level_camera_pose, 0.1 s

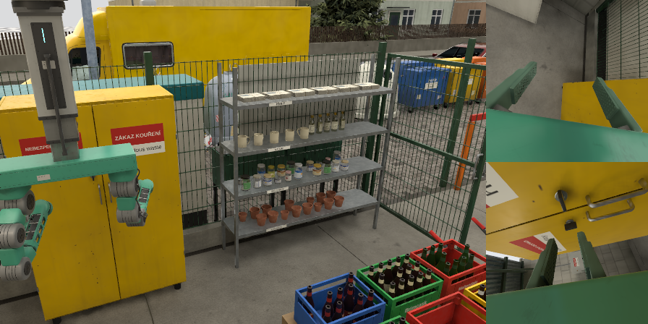R -841 1047 2359, -88 0 47, -1 100 -1, 36. L -1218 1114 1783, -70 71 8, -25 -36 90, 104. Base. Camera 2238, 0 36 93, 100 0 0
R290762840412500547499600499036 L196778696430571508475464590104 B500500500

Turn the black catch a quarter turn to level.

R292762837411499546499600499036 L196778696430571509475464590104
